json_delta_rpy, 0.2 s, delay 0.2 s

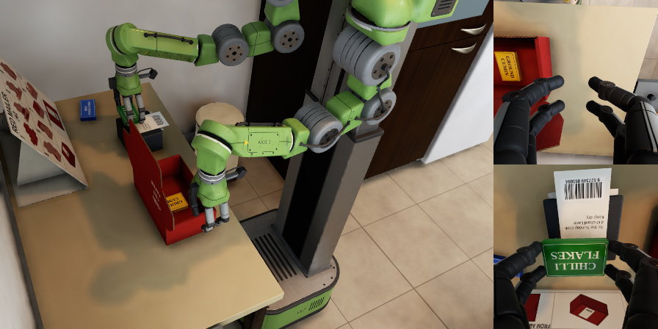R 500 -270 126, 0 -1 -100, -2 100 -1, 80, tips 19 -49 146, 18 47 147, -18 47 146, -18 -49 146. L 474 231 174, 0 -3 -100, -2 100 -3, 30, tips 18 23 146, 18 -23 147, -18 -22 146, -18 23 147. Base. Camera 814 858 1062, -40 -59 -70, -87 47 11

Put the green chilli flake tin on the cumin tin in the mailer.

{"right": {"position": {"x": -1.6, "y": 55.6, "z": -1.3}, "rotation": {"roll": 0.0, "pitch": -0.1, "yaw": 0.3}, "grip": 0.51}}
